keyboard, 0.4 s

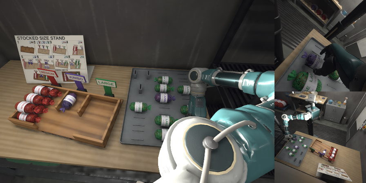R 282 589 339, 2 100 0, -7 0 -100, 40, tips 15 9 125, 15 85 125, 6 43 74, -10 40 66, -21 39 59. Base. Head -55 48. Camera 1472, 0 75 67, 100 0 0

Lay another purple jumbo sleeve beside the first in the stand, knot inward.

> f16 x6 thumb 0 4 0 index 0 -5 0
